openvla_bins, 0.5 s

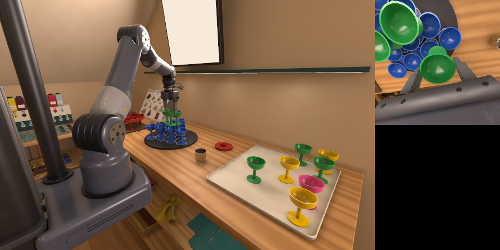R -101 -84 1018, 3 96 29, 76 17 -62, 71. Base. Camera 445, -2 -95 -30

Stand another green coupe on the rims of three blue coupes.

101 121 166 128 122 126 150 128 128 128
